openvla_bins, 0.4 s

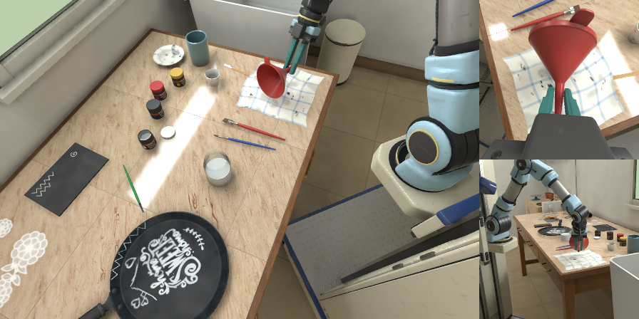R 161 -294 871, -27 76 59, -66 -59 46, 17. Camera 683, -4 -51 -86

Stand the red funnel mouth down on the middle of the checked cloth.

124 119 106 158 175 110 38
